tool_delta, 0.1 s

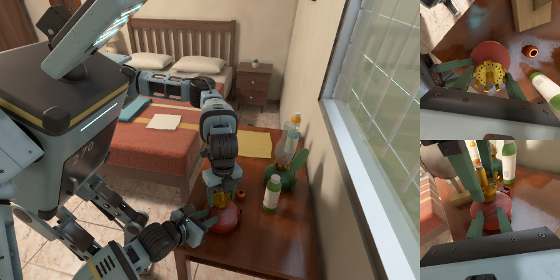R -2 620 477, 65 38 66, 72 -1 -70, 30. L 36 579 515, 0 100 0, 91 0 42, 66. Base. Camera 683, 0 56 83, 100 0 0

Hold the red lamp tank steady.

R493500503500498500499 L499500501501500501513 B500500500
